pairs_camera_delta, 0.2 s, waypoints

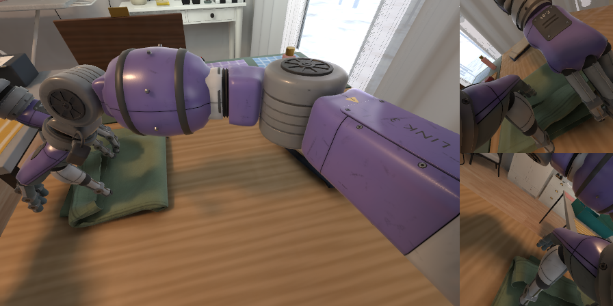R -300 86 387, 0 71 70, -97 16 -17, 96, tips 15 -12 123, 21 106 124, 4 106 125, -12 107 121. L -329 7 466, 0 71 71, -97 16 -17, 96, tips 16 13 123, 21 -101 126, 4 -106 125, -13 -107 121. Base. Head -16 45. Camera 384, 0 -71 -71

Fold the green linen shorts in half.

R: position x=+0 y=-3 z=-3 rotation rx=-0.5 ry=-1.1 rz=+1.1 thumb thumb_x=+0 thumb_y=+0 thumb_z=+0 index index_x=-1 index_y=+2 index_z=+0 middle middle_x=+0 middle_y=+0 middle_z=+0 ring ring_x=-1 ring_y=-1 ring_z=+1 | L: position x=+0 y=-3 z=-3 rotation rx=-0.3 ry=-1.1 rz=+1.1 thumb thumb_x=+0 thumb_y=+1 thumb_z=+0 index index_x=+0 index_y=-4 index_z=-2 middle middle_x=+0 middle_y=+0 middle_z=+0 ring ring_x=+0 ring_y=+0 ring_z=+0 | base forward=+0 left=+0 turn_left=+0.0 | head pan=+0.5 tilt=+0.0
